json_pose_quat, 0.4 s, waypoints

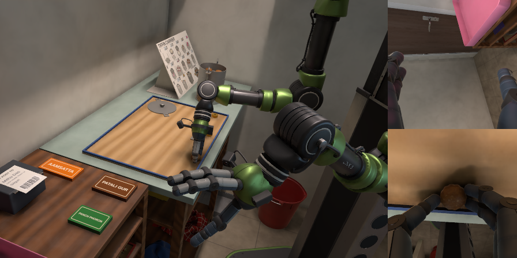R 410 -229 24, 0 0 -100, -34 -94 0, 33, tips 0 -25 145, 12 25 147, -12 25 146. L 565 318 294, 92 18 -34, -33 -6 -94, 126, tips 0 75 145, 12 -74 147, -12 -74 147. Base. Camera 672 670 663, -22 -84 -49, -97 19 12
{"right": {"position": [0.410, -0.229, 0.024], "rotation": [0.000, -0.985, 0.175, 0.000], "gripper": 0.033, "thumb": [0.000, -0.025, 0.145], "index": [0.012, 0.025, 0.147], "middle": [-0.012, 0.025, 0.146]}, "left": {"position": [0.565, 0.318, 0.294], "rotation": [0.446, -0.632, 0.519, -0.365], "gripper": 0.126, "thumb": [0.000, 0.075, 0.145], "index": [0.012, -0.074, 0.147], "middle": [-0.012, -0.074, 0.147]}, "base": [0.000, 0.000, 0.000]}

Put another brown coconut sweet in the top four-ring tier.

{"right": {"gripper": 0.016, "thumb": [0.000, -0.016, 0.143], "index": [0.012, 0.018, 0.145], "middle": [-0.012, 0.018, 0.145]}}
